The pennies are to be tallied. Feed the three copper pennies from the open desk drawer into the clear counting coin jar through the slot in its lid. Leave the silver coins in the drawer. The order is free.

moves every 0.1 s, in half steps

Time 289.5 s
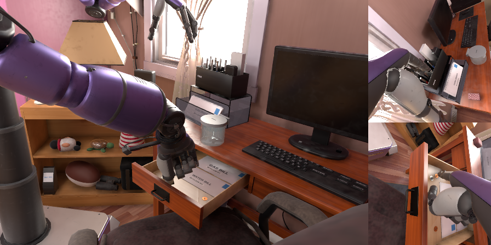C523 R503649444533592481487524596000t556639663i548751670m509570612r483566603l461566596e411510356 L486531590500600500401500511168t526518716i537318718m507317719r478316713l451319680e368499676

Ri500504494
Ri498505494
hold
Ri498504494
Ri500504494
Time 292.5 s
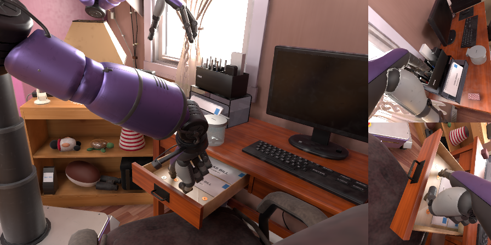C523 R521647437546588491462529588000t557637665i547753668m509570612r483566603l461566596e415509364 L486531590500600500401500511168t526518716i537318718m507317719r478316713l451319680e368499676

R503496495
Ri499500501
Ri500496505
R497496500i501496504
Ri503501498
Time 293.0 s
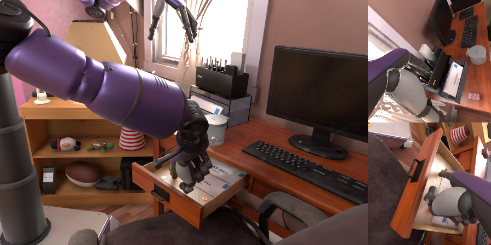C523 R521646436546588490462530588000t557637665i546752669m509570612r483566603l461566596e415509364 L485531590500600500401500511168t526518716i537318718m507317719r478316713l451319680e368499676

Ri504499500
Ri504498502
R499496498i503495506
R502496490497500497500i501494507
R509496482i498494508
R515496474496500495500i496495507
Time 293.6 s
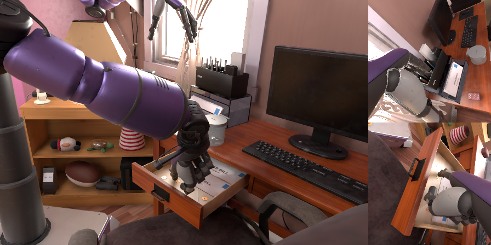C523 R522646435547588490462530588000t557637665i548749671m509570612r483566603l461566596e415508363 L485531590500600500401500511168t526518716i537318718m507317719r478316713l451319680e368499676

R519496469i496497504
R520496468496502495500i498500499
R518496472i501504495
R512496480495502497500i504504495
R505494491496502495500i506503495
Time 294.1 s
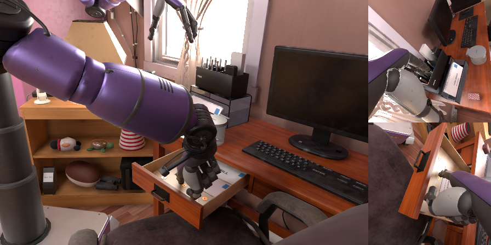C523 R528646427548587489463531588000t557636665i545752669m509570612r483566603l461566596e416508364 L486531590500600500401500511168t526518716i537318718m507317719r478316713l451319680e368499676

R500494497i507503495
Ri505501497
Ri501499502
Ri496495507
Ri492497505
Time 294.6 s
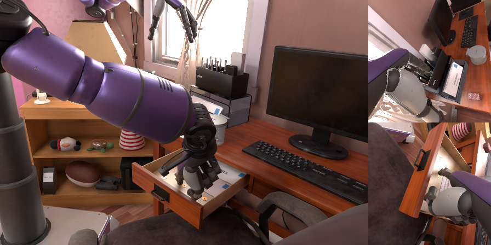C523 R528645427549587489464531588000t557636665i550753666m509570612r483566603l461566596e415508363 L485531590500600500401500511168t526518716i537318718m507317719r478316713l451319680e368499676

Ri490495506
Ri492495506 Le527486501
Ri498496505 Le530460517
Ri506499502 Le528450521
Ri511502498 Le525452518
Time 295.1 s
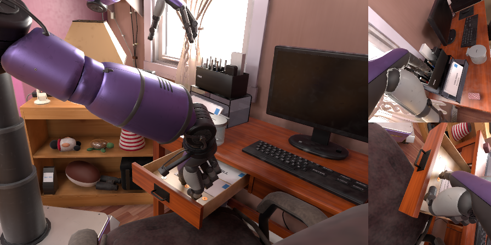C523 R528645427549587489464531588000t557636665i541749673m509570612r483566603l461566596e415508363 L486532590499600501401499511168t526518716i537318718m507317719r478316713l451319680e369489681

Ri512503495 Le524454516
Ri512503495 Le523460512
Ri508503495 Le523464509
Ri502501497 Le524468506
Ri493499500 Le524474504
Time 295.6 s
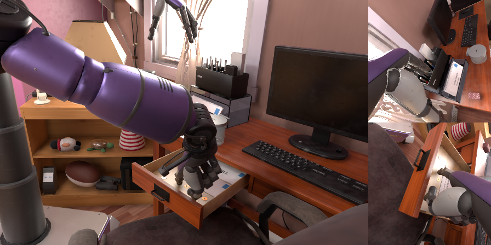C523 R528645427548587489464531588000t557636665i555754665m509570612r483566603l461566596e415508363 L485532589499600501401499511168t526518716i537318718m507317719r478316713l451319680e371473687

R496494498500500500500i488496505 L497498500500500500500
Ri488497505
Ri495496505
Ri502499501
Ri505501500
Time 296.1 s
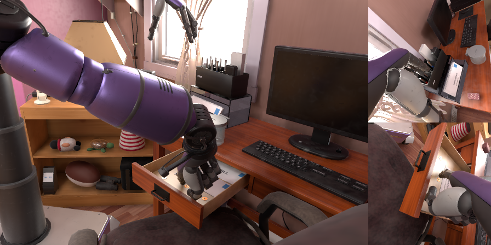C523 R528646427548587489464531588000t557636665i543749671m509570612r483566603l461566596e415508363 L486532589499600501401499511168t526519716i537318718m507317719r478316713l451319680e371474687

hold
Ri504501499 Lt519488504i501491497m500497500
Ri502500500 Lt574444498i503474488m500482497r499490497l499498499
Lt602392470i507451471m500446484r497479493l494489493
Ri499500500 Lt573357434i509441455m501429467r494450475l486477482
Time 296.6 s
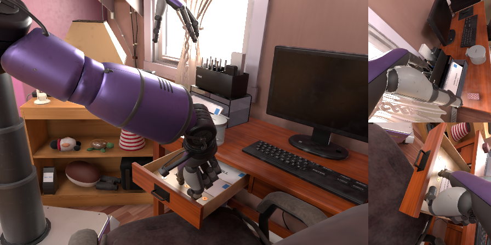C523 R528645427548587489464531588000t557636665i548752669m509570612r483566603l461566596e415508363 L486532589499600501401499511144t606461712i540291706m507290715r477305709l449316678e371474687

Ri499500499 Lt495359420i506460466m501451473r494454474l484476479
Ri498502497 Lt463411445i503484484m501478483r495462471l486474474
Ri499500499 Lt474469482i501494493m500489489r498487488l493489488
Ri500499501 Lt491496501i502497496m500499500r499497497l497496495
Lt496509512i503512510m500557533r501528520l499506505
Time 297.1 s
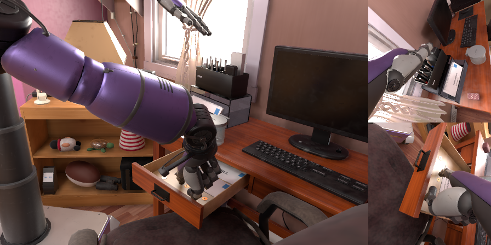C523 R528645427548587489464531588000t557636665i546751668m509570612r483566603l461566596e415508363 L485532589499600501401499511052t605324634i546256678m508235682r470253678l432292658e371474687

Lt484521524i504534526m501656522r507620530l507561527
Lt469532527i504535523m501680442r512672469l523626500
Lt462525517i502530515m501613394r510635408l528628438
Lt472516506m501531419r505550403l509571415
Lt488505498i500508503l509512448
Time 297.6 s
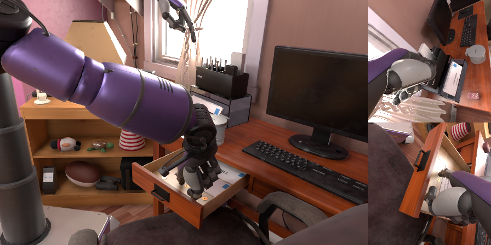C523 R528645427548587489464531588000t557636665i546751669m509570612r483566603l461566596e415508363 L485532589499600501401499511000t560357665i551305711m509430619r483437617l458439615e372474687

Lt498505502i500503501m500500492l504497482
Lt500504503i491505503r500499496l502498494
Li492485493m500499498
Li495485493
Li499485493l501500499
